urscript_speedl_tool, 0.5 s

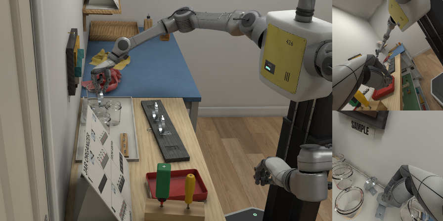R -255 834 1792, 4 96 -29, -96 -5 -29, 1, tips 16 37 134, 17 60 135, 7 49 68, -11 47 60. L 353 774 1062, -18 88 44, 33 47 -82, 0, tips 19 -53 132, 24 -61 136, 6 -49 132, -11 -55 131. Camera 968, 3 46 89, 100 -6 0

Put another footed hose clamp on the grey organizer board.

speedl(in_tool([0.010, -0.208, -0.045, -0.15, 0.08, -0.04]), a=5) # right
rq_move(255) # right
set_thumb([0.000, 0.000, 0.000]) # right
set_index([0.000, 0.000, 0.000]) # right
set_middle([0.000, 0.000, 0.000]) # right
set_ring([0.000, 0.000, 0.000]) # right
speedl(in_tool([0.002, -0.001, 0.000, 0.00, 0.00, 0.00]), a=5) # left
rq_move(255) # left
set_thumb([0.000, 0.000, 0.000]) # left
set_index([0.000, 0.000, 0.000]) # left
set_middle([0.000, 0.000, 0.000]) # left
set_ring([0.000, 0.000, 0.000]) # left
